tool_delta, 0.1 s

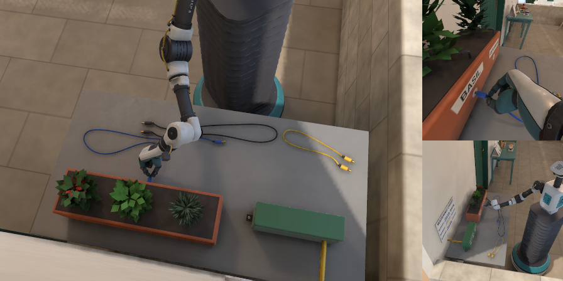R -270 1219 337, -10 84 -53, -98 0 18, 0, tips 15 37 123, 17 54 125, 6 44 72, -10 40 63, -21 39 57. Base. Camera 2075, -3 93 36, 100 4 0

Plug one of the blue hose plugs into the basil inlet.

R504500503t502515495i503485494m500500497r500500497l501501498 B500500500
